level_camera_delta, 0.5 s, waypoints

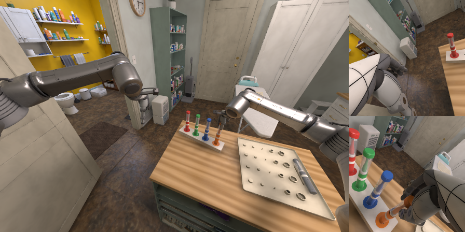R 295 471 567, 1 100 2, 25 -2 97, 18, tips 16 32 134, 26 66 135, 6 67 135, -11 47 60. L -143 324 483, 0 100 0, 8 0 -100, 104, tips 9 10 133, 25 -112 135, 6 -113 135, -11 -113 131. Base. Camera 661, 0 57 82, 100 0 0

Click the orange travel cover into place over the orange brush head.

R499505499500500500484t500531488i497485495m500485493r500500500 L500500500500500500500 B500500500
